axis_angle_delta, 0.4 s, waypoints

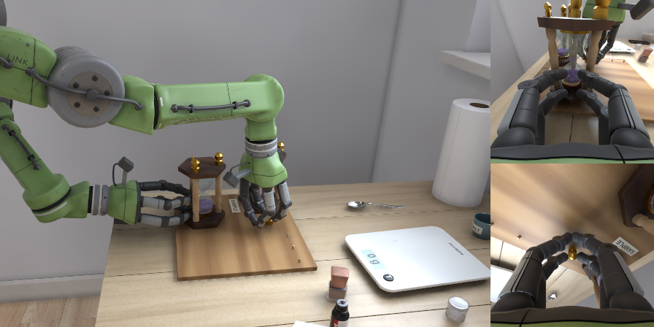R 596 41 36, 10 7 -99, -58 82 0, 0, tips 18 -6 147, 18 6 147, -18 15 147, -18 -15 147. L 437 85 49, 98 11 -16, 11 -99 1, 13, tips 18 15 146, 18 -15 146, -18 -15 147, -18 15 147. Base. Camera 414 -733 506, 16 90 -41, 99 -16 4

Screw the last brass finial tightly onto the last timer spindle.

right position: -1.3 0.9 6.9; rotation: 0.00 -0.01 1.00 14.1; gripper: 0.0; thumb: 0.0 0.5 -0.2; index: 0.0 -0.7 -0.3; middle: 0.0 -0.5 -0.2; ring: 0.0 0.5 -0.2
left position: -0.1 0.4 -1.0; rotation: -0.10 0.99 0.13 1.1; gripper: 1.4; index: 0.0 -0.1 0.1; middle: 0.0 -0.3 0.1; ring: 0.0 0.1 0.0
base: 0.0 0.0 0.0
